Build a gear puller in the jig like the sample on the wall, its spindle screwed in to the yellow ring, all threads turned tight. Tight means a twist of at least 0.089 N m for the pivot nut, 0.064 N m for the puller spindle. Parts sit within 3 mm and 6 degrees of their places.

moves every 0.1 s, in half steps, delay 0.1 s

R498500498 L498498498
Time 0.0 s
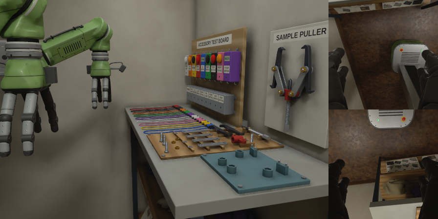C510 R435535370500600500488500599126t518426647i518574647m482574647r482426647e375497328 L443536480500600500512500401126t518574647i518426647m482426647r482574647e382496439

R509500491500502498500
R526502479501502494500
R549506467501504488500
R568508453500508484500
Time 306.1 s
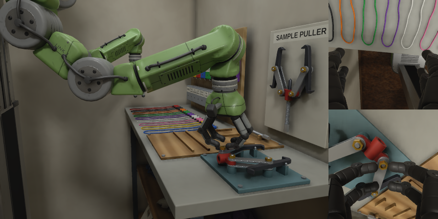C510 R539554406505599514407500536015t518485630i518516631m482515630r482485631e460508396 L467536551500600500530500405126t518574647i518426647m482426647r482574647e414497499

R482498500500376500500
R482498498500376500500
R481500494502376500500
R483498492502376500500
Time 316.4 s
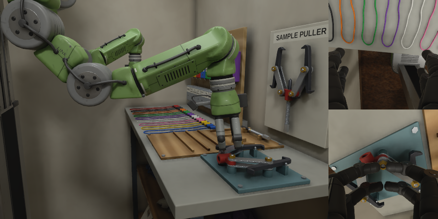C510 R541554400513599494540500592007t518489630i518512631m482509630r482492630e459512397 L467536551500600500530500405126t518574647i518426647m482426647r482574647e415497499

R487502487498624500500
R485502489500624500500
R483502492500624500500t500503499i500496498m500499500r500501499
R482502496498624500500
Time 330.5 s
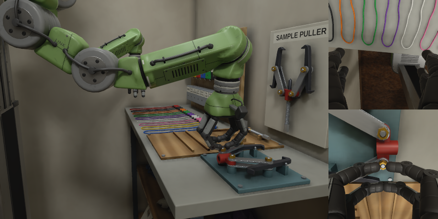C510 R537554406500599515400500496007t519489631i518512631m482506629r482493629e461506396 L467536551500600500530500405126t518574647i518426647m482426647r482574647e415497499

R514502495500624500500m500501500r500499500
R513502491500622500500t500502499i500496498
R511502487500624500500m500501500r500499500
R507502485500624500500m500501501
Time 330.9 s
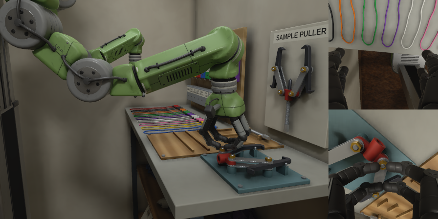C510 R540554404511599510433500574007t519488630i518512631m482507629r482492629e458511396 L467536551500600500530500405126t518574647i518426647m482426647r482574647e415497499

R504502483500624500500
R500502482500624500500m500499500r500501500
R498502482500622500500
R494502482500622500500i500495498
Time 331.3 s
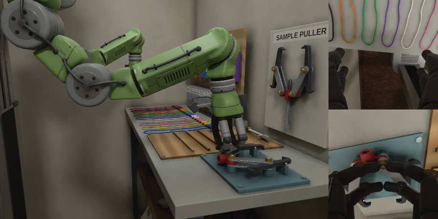C510 R541554401515599498515500599007t519488630i518512631m482507630r482492629e458513397 L467536551500600500530500405126t518574647i518426647m482426647r482574647e415497499

R490500485500616500500
R493500491498576500500
Re496474500
Ri501496498
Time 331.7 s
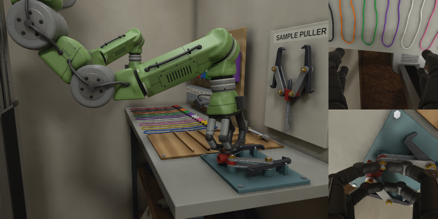C510 R540554398510599489572500570007t519488631i518511631m482507629r482492629e460513398 L467536551500600500530500405126t518574647i518426647m482426647r482574647e415497499

R498502498500500500500
hold
hold
R500500498500496500500t500502499i500497499m500501500
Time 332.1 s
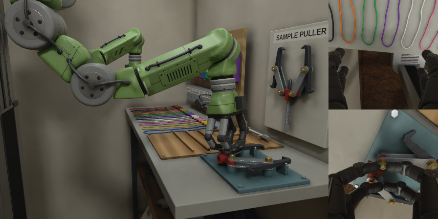C510 R540554398510599489572500569007t519488630i518512631m482507629r482492629e460512398 L467536551500600500530500405126t518574647i518426647m482426647r482574647e414497499

R500500498500488500500t500501500i500499500m500501500
R502500504500448498500t500499500i500501500r500499500
R505500510500406498500t500498500i500502500m500501500r500498500
R503500514500384500500t500497500i500502500m500502500r500497500
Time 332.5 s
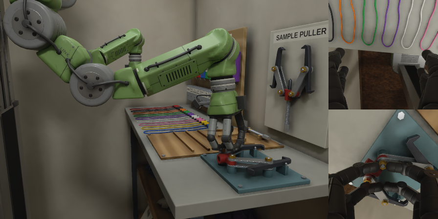C510 R541555400513599493544500590009t519487630i518513631m482508630r482492629e458512397 L467536551500600500530500405126t518574647i518426647m482426647r482574647e415497499

R501500514500380500500t500497500i500503500m500503500r500497500
R498500516502378500500i500503500m500503500r500497500
R495498515502380500500i500501500m500505501r500496501
R493496515500380500500r500496501
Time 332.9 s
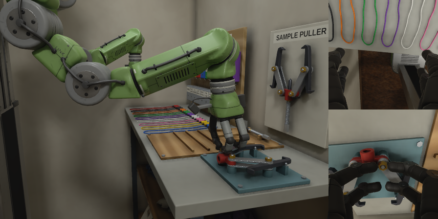C510 R541555403514599506462500592015t519484630i518516631m482512630r482488630e458511396 L467536551500600500530500405126t518574647i518426647m482426647r482574647e414497499

R489498513500378500500
R485498510500378498500t500501500m500502500
R484498506502386498500m500501500
R488498503500426500500
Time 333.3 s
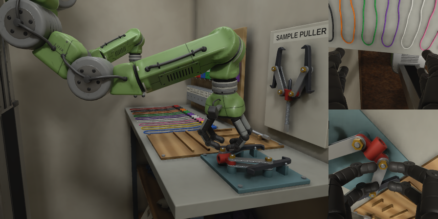C510 R538554406505599514405500532014t519485630i518515631m482515630r482485630e459508396 L467536551500600500530500405126t518574647i518426647m482426647r482574647e414497499

R494498501500470500500
hold
hold
Rt500503500i500497500m500498500r500502500
Rt500505500i500495500m500495500r500504500
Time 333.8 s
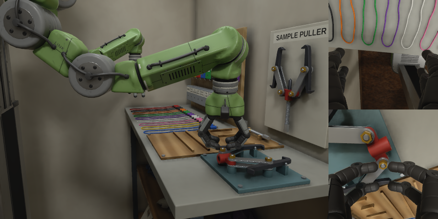C510 R538554406503599515402500520014t519485630i518515631m482515630r482485630e460507396 L467536551500600500530500405126t518574647i518426647m482426647r482574647e414497499

Ri500495500r500505500
Rt500504500i500495500m500495500r500505500
Rt500499499i500499499m500495500r500505500
R498502500t500498499m500495500r500505500
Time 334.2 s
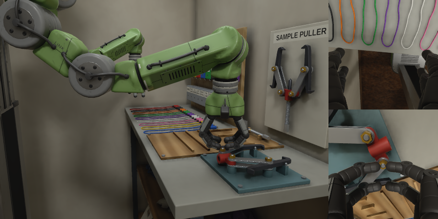C510 R538554406503599515402500520007t519489631i518512632m482509630r482491630e460507396 L467536551500600500530500405126t518574647i518426647m482426647r482574647e414497499

Ri500500499m500495500r500505500
Rt500504498i500493497m500496497r500504497
hold
R500498498500504500500t500505499
R500500498500510500500t500505498i500492496m500496497r500504497
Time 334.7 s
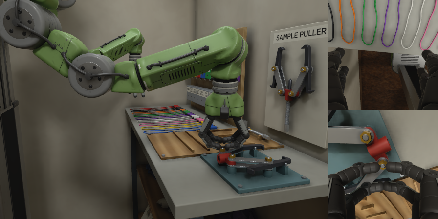C510 R538554406503599515402500520007t519488630i518511631m482506630r482494629e460507396 L467536551500600500530500405126t518574647i518426647m482426647r482574647e415497499

R502500498500524500500t500506497i500491495m500495497r500505497
R504500498500538500500i500490495m500494497
R506500495500554500500t500506497r500506497
R506500495500566500500t500507496i500488494m500493496r500507496
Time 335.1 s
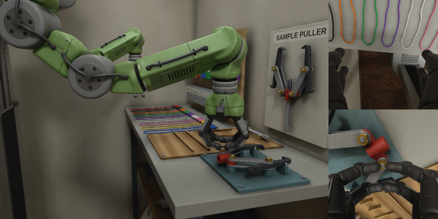C510 R539554406506599513408500539007t519488631i518512631m482506629r482494629e459508396 L467536551500600500530500405126t518574647i518426647m482426647r482574647e414497499

R507500493500570500500
R505500493500570500500t500508495i500487492m500492495r500508495
R505500491500570500500i500486492m500491495r500509495
R503500492500566500500t500509494i500485491m500490494r500510494
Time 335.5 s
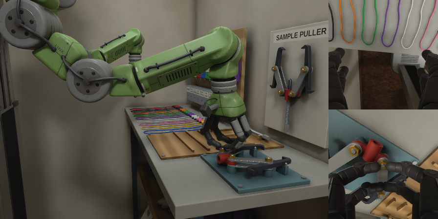C510 R540554404511599509438500578007t519488631i518512631m482506629r482494629e458511396 L467536551500600500530500405126t518574647i518426647m482426647r482574647e415497499

R501500494500544498500
Rt500510494i500484490m500489493r500511493
Rt500511493i500483489m500488492r500512492
hold
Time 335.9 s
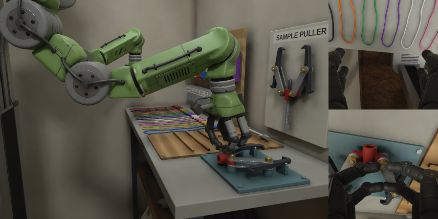C510 R541554403514599505459501591007t519488631i518512631m482505629r482495629e458511396 L467536551500600500530500405126t518574647i518426647m482426647r482574647e415497499

Rt500512492i500481488m500486491r500514491
hold
R500500498502512500500t500513492i500480487m500486490r500514491
R500500496502530500500
R501500494500542500500t500514491i500479486m500484489r500515490
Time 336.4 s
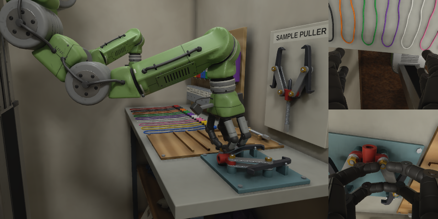C510 R541554403514599505468500595007t519489631i518512631m482505629r482495628e458512396 L467536551500600500530500405126t518574647i518426647m482426647r482574647e415497499

R501500492500548500500t500514490i500478485r500516489
R499500492500550500500i500477484m500483488r500517488
R499500492500548500500
R499500492500548500500t500515489i500476483m500482487r500518487
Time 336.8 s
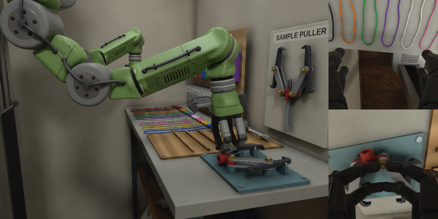C510 R541554401515599500501500600007t518489631i518512631m482505629r482495628e458512397 L467536551500600500530500405126t518574647i518426647m482426647r482574647e415497499

R499500492500548500500t500516489i500475482m500481486
R497500494500538500500t500516488m500480485r500519486
R498500496500520500500t500517488i500474481
Rt500517487i500473480m500479484r500520485
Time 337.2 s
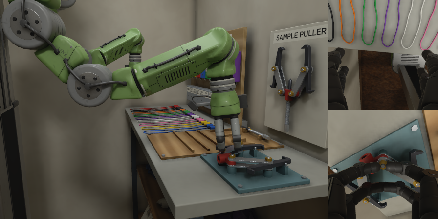C510 R541554400514599496526501597007t518489631i518512631m482505629r482495628e458512397 L467536551500600500530500405126t518574647i518426647m482426647r482574647e415497499

Ri500473479r500521484
Rt500518486i500472478m500478483r500522483
Rt500510494i500484491m500488493r500512493
Rt501500500i500499500m500499500r500501500
R500498498t500499500i500501500m500501500r500499500
Rt500498500i500502500r500499500
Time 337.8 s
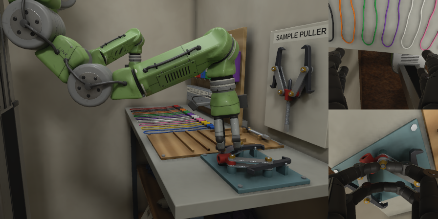C510 R541554400514599496526500597007t519488631i518512632m482506630r482494629e458512397 L467536551500600500530500405126t518574647i518426647m482426647r482574647e414497499

Rt500497500i500503500m500501499r500498499
Rt500495500i500505500m500507500r500493500
R498486504500494498500t500494500i500506500m500511501r500490501
R501466510500482498500t500496499i500504499
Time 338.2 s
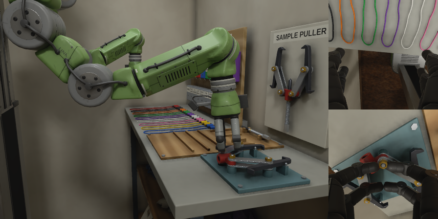C510 R541554400514599496526500597016t519484631i518516631m482510629r482489629e458512397 L467536551500600500530500405126t518574647i518426647m482426647r482574647e414497499

R508462519496460496500r500495501
R513480533491434495500r500497501
R516498543489414493500
R516502545489408493500
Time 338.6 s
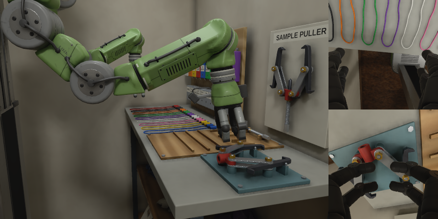C510 R544549405518598497491504600022t519481630i518519631m482518630r482482630e459511398 L467536551500600500530500405126t518574647i518426647m482426647r482574647e414497499

R516502545487408491500
R518502544485410489500
R518502542485410489500
R516502543483410488500
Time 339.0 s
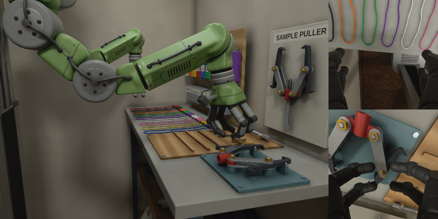C510 R548549415524597501433516573022t519481630i518519631m482518630r482482631e460510400 L467536551500600500530500405126t518574647i518426647m482426647r482574647e414497499

R516502545481410486500
R516502545481410486500
R530504555481414486500
R548506576481422486500
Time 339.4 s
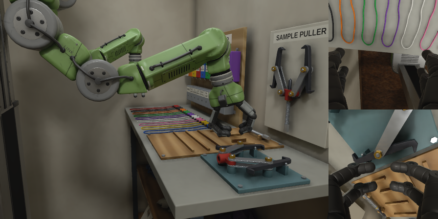C510 R552550424530595506406529516022t519481630i518519631m482518630r482482631e461510403 L467536551500600500530500405126t518574647i518426647m482426647r482574647e414497499

R565506592485442489500
R578504603491466493500
R587504606496484496500
R589504608
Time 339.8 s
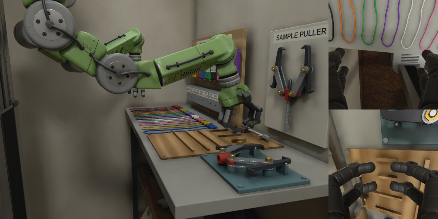C510 R566552444533594508409534478022t519481630i518519631m482518630r482482631e477503413 L467536551500600500530500405126t518574647i518426647m482426647r482574647e414497499

R577510593502500498500
R557522571
R532526541
R514512517
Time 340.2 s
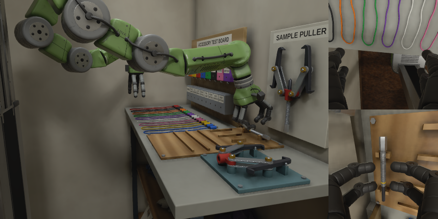C510 R581556462533594508409534476022t519481630i518519631m482518630r482482631e491491423 L467536551500600500530500405126t518574647i518426647m482426647r482574647e414497499

hold
hold
Rt500499501
R502506498
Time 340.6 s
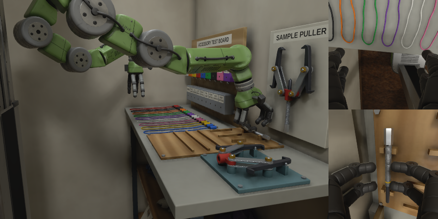C510 R582557463534593509409536477021t519482630i518519631m482518630r482482631e491492423 L467536551500600500530500405126t518574647i518426647m482426647r482574647e414497499

R500518498
R500528496500502502500
R500528496
R500520496
